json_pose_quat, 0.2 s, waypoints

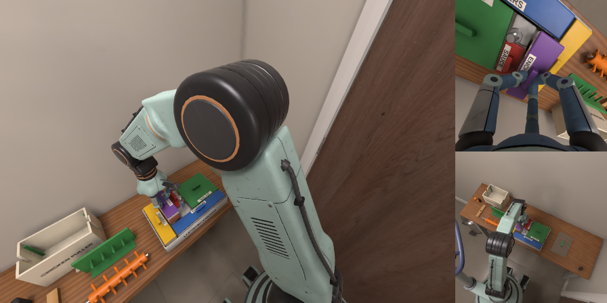R 438 87 120, 1 -3 -100, 1 100 -3, 6, tips 0 -14 145, 5 8 142, -6 8 142. Base. Head -45 40. Camera 34 150 635, 54 -54 -65, -71 -70 0
{"arm": {"position": [0.438, 0.087, 0.120], "rotation": [0.004, 0.005, 1.000, -0.014], "gripper": 0.006, "thumb": [0.000, -0.014, 0.145], "index": [0.005, 0.008, 0.142], "middle": [-0.006, 0.008, 0.142]}, "base": [0.000, 0.000, 0.000], "head": [-0.793, 0.704]}

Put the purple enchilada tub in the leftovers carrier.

{"arm": {"position": [0.438, 0.087, 0.115], "gripper": 0.010, "thumb": [0.000, 0.009, 0.131], "index": [-0.013, -0.007, 0.125], "middle": [0.013, -0.007, 0.126]}}
